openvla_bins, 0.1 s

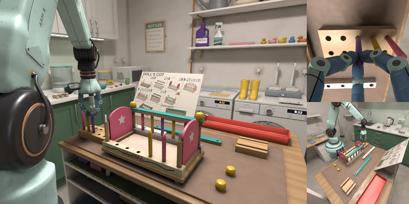R -261 47 750, 0 96 27, -44 -24 86, 7, tips 0 -9 146, 11 7 147, -11 6 146. Base. Camera 354, -1 -97 -24

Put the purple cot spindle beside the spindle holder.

128 130 129 128 128 128 0 128 128 128 128 128 128 128 128 128 128 128 128
